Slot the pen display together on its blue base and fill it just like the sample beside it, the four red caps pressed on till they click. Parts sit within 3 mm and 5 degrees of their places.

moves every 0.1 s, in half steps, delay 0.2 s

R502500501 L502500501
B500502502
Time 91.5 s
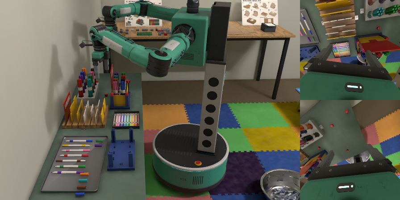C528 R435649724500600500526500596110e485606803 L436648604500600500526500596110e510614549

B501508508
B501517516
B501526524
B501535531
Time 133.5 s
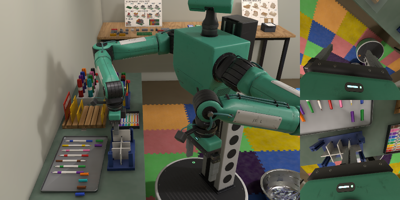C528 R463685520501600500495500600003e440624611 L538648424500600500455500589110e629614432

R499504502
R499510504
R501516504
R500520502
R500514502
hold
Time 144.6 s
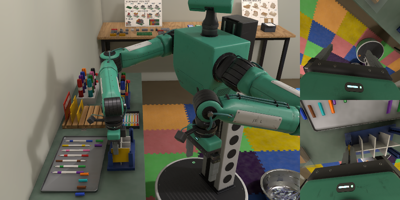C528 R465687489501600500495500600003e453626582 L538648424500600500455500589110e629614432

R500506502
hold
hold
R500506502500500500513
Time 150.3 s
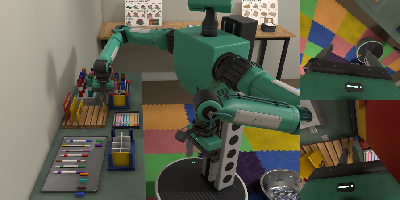C528 R437694608500600500600500505016e457624697 L538648424500600500455500589110e629614432

hold
hold
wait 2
R502478501
R500452500
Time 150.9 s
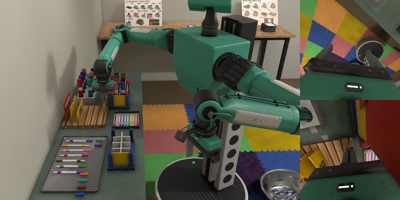C528 R437694608500600500600500505003e457624698 L538648424500600500455500589110e629614432

R490434492500498500500
R477432481500494500500e482468477
R456442461500488500500e469472458
R439454441500480500500
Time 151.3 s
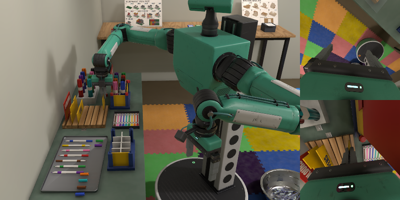C528 R435684607500600499600500506003e457622698 L538648424500600500455500589110e629614432

R435468425500474500500
R444480419500468502500
R464488418500464502500
R488492423500460502500
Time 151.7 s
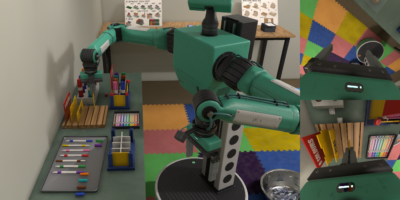C528 R423675593501600500598499521003e449618686 L538648424500600500455500589110e629614432

R512494431498460500500
R530496437498460500500e481490445
R548498443498462500500e484490450
R559496447500462500500e485490454
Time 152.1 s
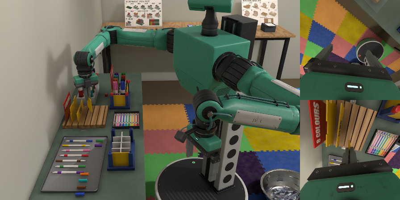C528 R421673577500600500588500548003e442618670 L538648424500600500455500589110e629614432

R565494452500462500500e489490453
R568494451500460500500
R571496452498460500500
R571494452498462499500
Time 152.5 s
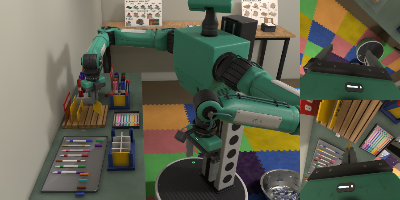C528 R434672566500600500571500571003e439617661 L538648424500600500455500589110e629614432

R567494451500462498500
R562496450500462500500
R557496447500462500500
R551496447500460500500
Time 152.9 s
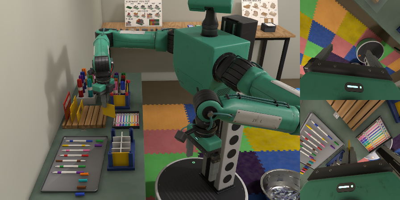C528 R448671555500600500548500588003e437616650 L538648424500600500455500589110e629614432

R544498444500460498500
R538500442500462498500
R533500441500464500500
R528502444498464500500e507490433
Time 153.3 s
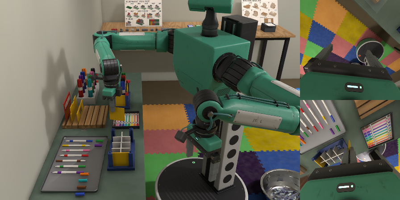C528 R458670543501600500521500598003e436616636 L538648424500600500455500589110e629614432

R520506456498472500500e506492449
R512510471498482500500e506494464
R505510486500490500500
R501502498
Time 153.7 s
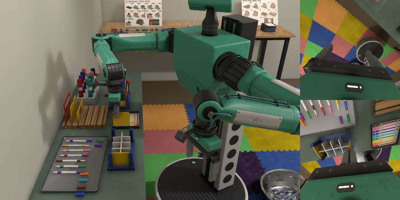C528 R463670532501600500498500600003e437616623 L538648424500600500455500589110e629613432

hold
hold
hold
hold
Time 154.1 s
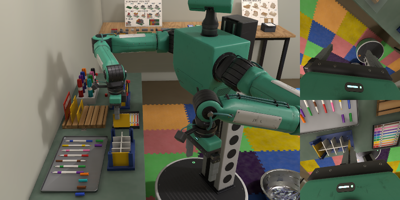C528 R463671531501600500495500600003e437616621 L538648424500600500455500589110e629614432

R500510502
R500518502
R501526504
R501530504
R501546504
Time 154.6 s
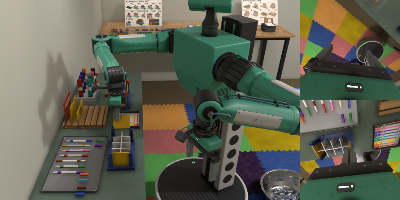C528 R463673531501600500495500600003e437617620 L538648424500600500455500589110e629614432

R500560502
R500568502
R500562502
R500550502
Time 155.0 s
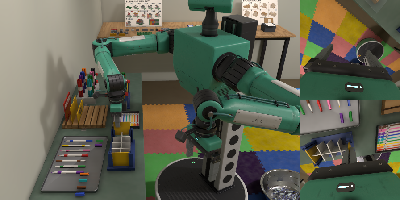C528 R463683531501600500495500600003e438622620 L538648424500600500455500589110e629614432

R500532502
R500518502
hold
hold
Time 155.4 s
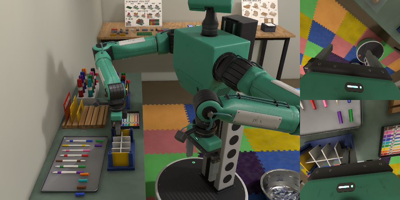C528 R463692531501600500495500600003e438628620 L538648424500600500455500589110e629614432

hold
R500506502500500498513
hold
hold
hold
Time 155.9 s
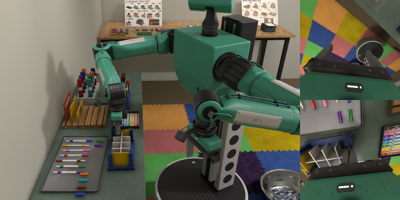C528 R463692531500600500495500600015e438628620 L538648424500600500455500589110e629614432

hold
hold
hold
R499478502
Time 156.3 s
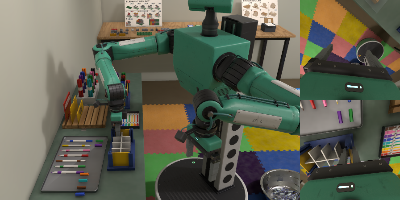C528 R463693531501600500495500600016e438628620 L538648424500600500455500589110e629614432

R497452505500502500500
R487438515500512500500
R474444529500522500500
R462464538500530500500
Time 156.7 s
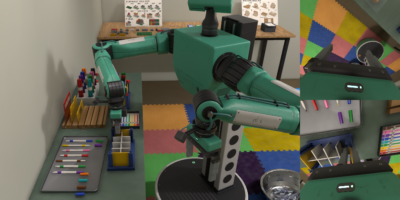C528 R463688531501600500496500600016e438625621 L538648424500600500455500589110e629614432

R455484546500536500500
R452500548500538500500
R452504548500540502500
R451508546500540502500
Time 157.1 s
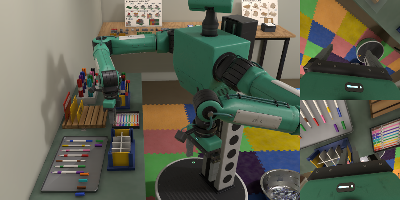C528 R456679538501600500516500599016e436621629 L538648424500600500455500589110e629614432

R451508546500538500500
R452508548500538500500
R454506548500538500500
R454506548500538500500
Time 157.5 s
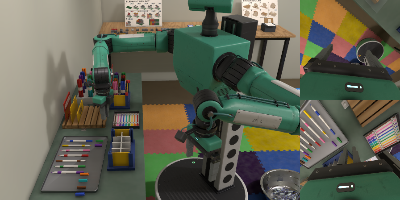C528 R445680547501600500543500590016e436622641 L538648424500600500455500589110e629614432

R451506546500540500500
R451506546500540502500e505492538
R451506546500538502500e505486540
R452506548500538502500
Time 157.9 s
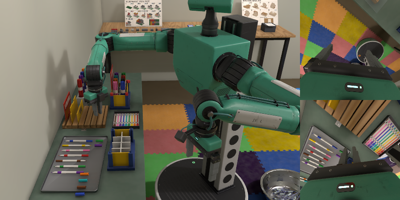C528 R435681557501600500567500574016e437622651 L538648424500600500455500589110e629614432

R452508548500538500500
R453508546500538500500
R453508546500538500500
R452508548500540500500
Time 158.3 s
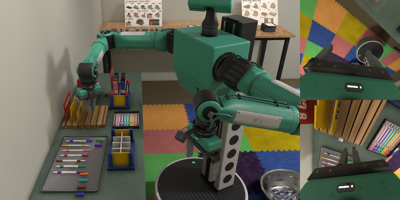C528 R425682566500600500585500553016e439621659 L538648424500600500455500589110e629614432

R452508548500540502500
R454510548500538502500
R457512543500534502500
R465516535500528500500
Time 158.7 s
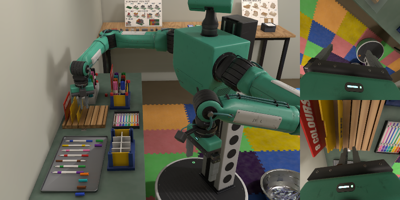C528 R415684576500600500596500526016e440622666 L538648424500600500455500589110e629614432

R477516524500520500500
R489510513
hold
hold
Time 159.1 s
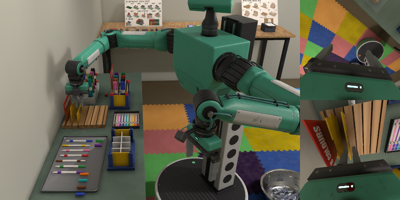C528 R407687583500600500600500506016e442623669 L538648424500600500455500589110e629614432

hold
R502526501
R502546501
R501544504
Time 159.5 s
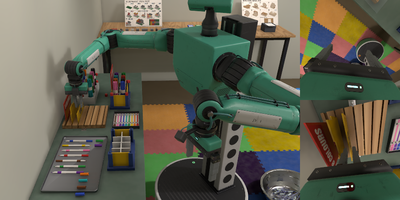C528 R407687583500600500600500505016e442624670 L538648424500600500455500589110e629614432

R500524502498500500500
R500510502
hold
hold
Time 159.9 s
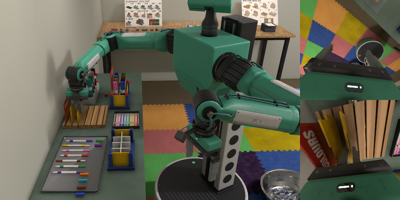C528 R407695584500600500600500505016e442627669 L538648424500600500455500589110e629614432

R500502502500500500484
hold
hold
hold
hold
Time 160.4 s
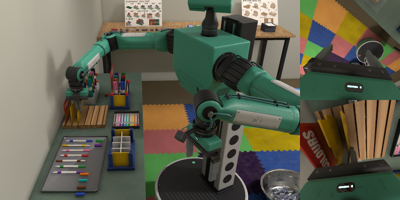C528 R407695584500600500600500505004e442627669 L538648424500600500455500589110e629614432

hold
R502476501
R505450497
R513422487e494456493
R527414475
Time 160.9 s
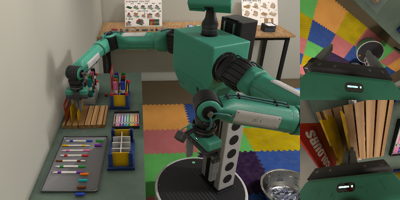C528 R407693584500600500600500505003e442626670 L538648424500600500455500589110e629614432

R543418457
R558438441
R569462428
R574480423
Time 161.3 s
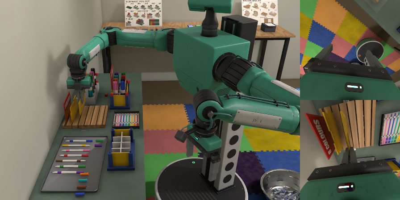C528 R413675576500600500600500505003e441619667 L538648424500600500455500589110e629614432

R578492420
R578496422
R578498422
R578500420e493492417
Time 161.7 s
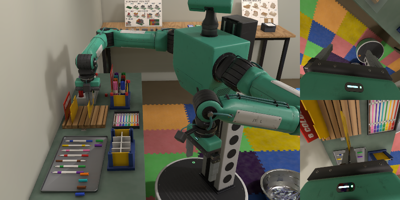C528 R429670560500600500600500505003e438617655 L538648424500600500455500589110e629614432

R578500420e496490415
R578498420e500488414
R578498420
R578498420
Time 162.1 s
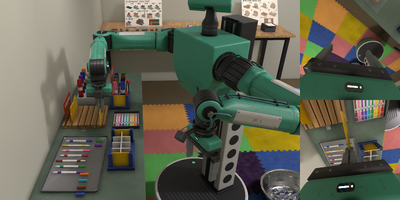C528 R445670543500600500600500505003e436616638 L538648424500600500455500589110e629614432

R578498422
R576498422
R576500422
R573500425
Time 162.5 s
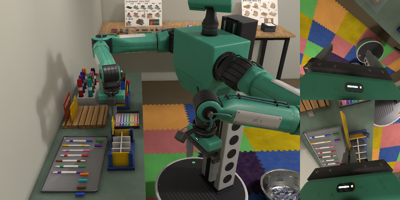C528 R461669525500600501600500505003e438616618 L538648424500600500455500589110e629614432

R565504435
R553506446498500500500
R539510464
R524510478
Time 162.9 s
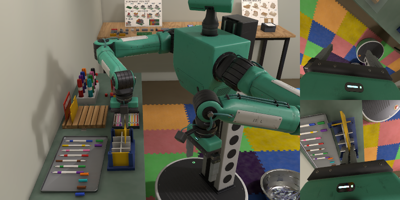C528 R475670510500600501600500505003e443616600 L538648424500600500455500589110e629613432

R510506491
R504502499
hold
hold
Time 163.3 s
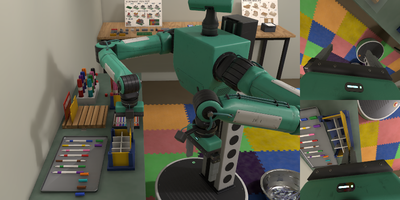C528 R480671505500600500600500505003e446617593 L538648424500600500455500589110e629613432

hold
R499510502
R499518504
R499526504
R501532504
R502546501
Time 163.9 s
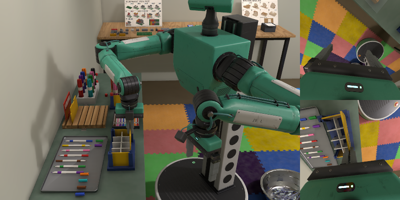C528 R479673505500600500600500505003e446618593 L538648424500600500455500589110e629613432

R502560501
R500566502
R500562502
R501548504
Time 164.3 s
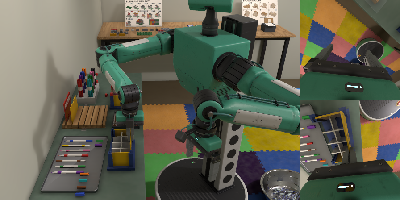C528 R480684505500600500600500505003e446623593 L538648424500600500455500589110e629613432

R500534502
R500516502
R500506502
hold
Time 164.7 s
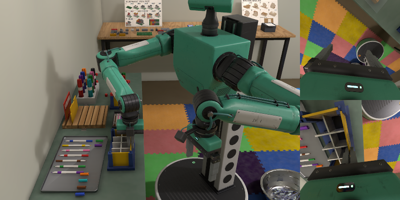C528 R480692505500600500600500505003e447628593 L538648424500600500455500589110e629613432

hold
R501506504500500500513
hold
R500504502
hold
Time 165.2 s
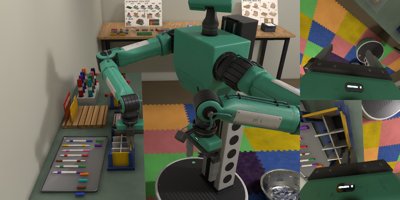C528 R480693505500600500600500505015e447629593 L538648424500600500455500589110e629613432

hold
hold
R499478506
R497456513
R491442531
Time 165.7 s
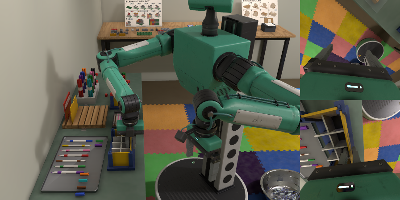C528 R480693505500600500600500505016e447629593 L538648424500600500455500589110e629613432

R485444551
R470456573
R457472586
R446486591
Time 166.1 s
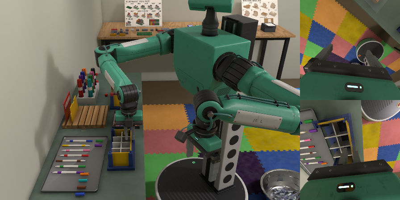C528 R478682511500600500600500505016e444623598 L538648424500600500455500589110e629613432

R436494587
R429498581
R424500578
R421500574
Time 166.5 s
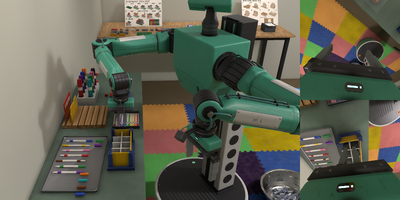C528 R467678529500600499600500505016e438620618 L538648424500600500455500589110e629613432

R418500571
R415500567e499486574
R415500567e502486569
R415498567e505490563
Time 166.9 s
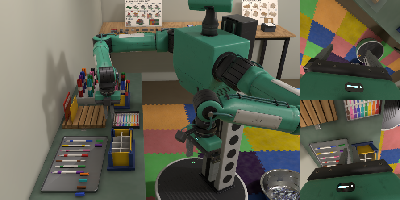C528 R450678544500600500600500505016e436620637 L538648424500600500455500589110e629614432

R415498567e506488560
R416500569
R418500571
R421498572
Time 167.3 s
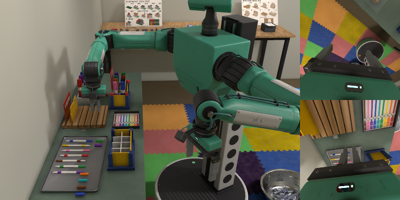C528 R432677558500600500600500505016e437618651 L538648424500600500455500589110e629614432

R421500574
R423502574
R428504570
R439506564
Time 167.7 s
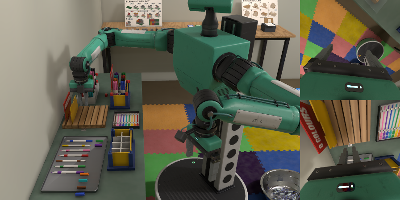C528 R415677573500600500600500505016e440618663 L538648424500600500455500589110e629614432

R451508553
R468510536
R481512523
R491508513
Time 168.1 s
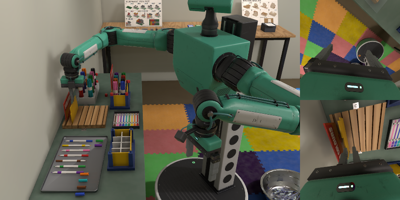C528 R401678586500600499600500505016e442619670 L538648424500600500455500589110e629614432

hold
hold
hold
R500532502
